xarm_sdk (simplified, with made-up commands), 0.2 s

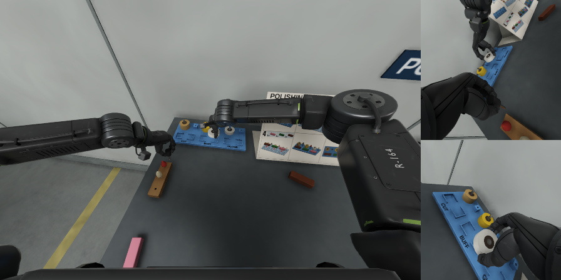R 584 -16 110, 1 1 -100, 98 22 1, 45, tips 12 10 104, 20 68 105, 5 68 105, -9 36 47, -18 35 43. L 447 159 139, -1 0 -100, -79 62 0, 12, tips 12 -28 104, 20 -53 105, 5 -53 105, -9 -36 47, -18 -35 43. Base. Head 0 48. Camera 133 1 558, 67 0 -75, 0 -100 0
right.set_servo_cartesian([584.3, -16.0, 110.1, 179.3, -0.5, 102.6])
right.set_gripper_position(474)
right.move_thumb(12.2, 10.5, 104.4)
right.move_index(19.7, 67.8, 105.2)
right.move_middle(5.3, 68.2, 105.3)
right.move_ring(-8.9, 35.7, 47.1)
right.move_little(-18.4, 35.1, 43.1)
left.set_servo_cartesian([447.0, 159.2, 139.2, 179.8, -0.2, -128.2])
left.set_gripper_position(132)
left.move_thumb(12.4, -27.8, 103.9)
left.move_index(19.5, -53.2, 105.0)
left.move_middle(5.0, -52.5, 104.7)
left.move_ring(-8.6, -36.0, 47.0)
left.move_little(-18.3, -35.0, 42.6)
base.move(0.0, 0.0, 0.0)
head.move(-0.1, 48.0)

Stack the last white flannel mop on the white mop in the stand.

right.set_servo_cartesian([615.0, -46.9, 115.7, 178.8, -0.9, 97.1])
right.set_gripper_position(316)
right.move_thumb(13.2, 21.5, 103.4)
right.move_index(19.1, 61.9, 104.6)
right.move_middle(5.2, 64.1, 104.5)
right.move_ring(-9.1, 35.9, 46.8)
right.move_little(-18.0, 34.5, 43.6)
left.set_servo_cartesian([501.9, 140.9, 141.8, 180.1, 0.0, -120.4])
left.set_gripper_position(0)
left.move_thumb(13.6, -41.4, 99.3)
left.move_index(18.8, -45.4, 102.7)
left.move_middle(4.9, -46.2, 102.1)
left.move_ring(-8.7, -36.2, 46.9)
left.move_little(-17.9, -35.0, 43.0)
base.move(-0.1, 0.2, 0.0)
